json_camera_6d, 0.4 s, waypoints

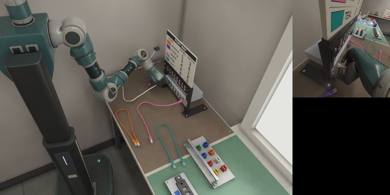R 112 -96 1476, 41 46 78, 53 58 -62, 7, tips 17 31 106, 18 63 108, 6 43 72, -10 41 62, -21 39 56. Base. Camera 1908, 0 -68 -73
{"arm": {"position": [0.112, -0.096, 1.476], "rotation": [0.742, -0.671, 0.003, 0.527, 0.581, -0.621], "gripper": 0.007, "thumb": [0.017, 0.031, 0.106], "index": [0.018, 0.063, 0.108], "middle": [0.006, 0.043, 0.072], "ring": [-0.010, 0.041, 0.062], "little": [-0.021, 0.039, 0.056]}, "base": [0.000, 0.000, 0.000]}

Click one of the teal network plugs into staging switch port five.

{"arm": {"position": [0.069, -0.118, 1.473], "rotation": [0.659, -0.746, 0.099, 0.673, 0.526, -0.521], "gripper": 0.008, "thumb": [0.017, 0.031, 0.106], "index": [0.019, 0.062, 0.109], "middle": [0.006, 0.043, 0.073], "ring": [-0.010, 0.041, 0.065], "little": [-0.021, 0.038, 0.058]}, "base": [0.000, 0.000, 0.000]}
